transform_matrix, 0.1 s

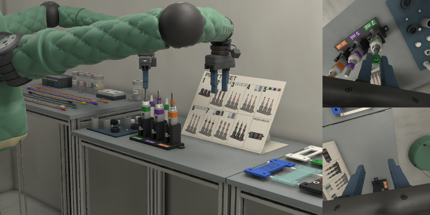R 726 -465 274, 0 0 -100, -100 -7 0, 46. L 750 -26 231, 0 0 -100, 67 74 0, 16. Camera -619 -1731 591, 64 74 -20, 76 -65 0
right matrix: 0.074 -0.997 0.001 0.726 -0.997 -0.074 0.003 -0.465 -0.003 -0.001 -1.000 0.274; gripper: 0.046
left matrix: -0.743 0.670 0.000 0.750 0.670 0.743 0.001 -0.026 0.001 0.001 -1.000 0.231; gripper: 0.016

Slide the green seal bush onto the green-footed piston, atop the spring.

right matrix: 0.074 -0.997 0.002 0.726 -0.997 -0.074 0.004 -0.465 -0.004 -0.002 -1.000 0.274
left matrix: -0.743 0.670 0.001 0.749 0.670 0.743 0.001 -0.026 0.000 0.001 -1.000 0.211; gripper: 0.000
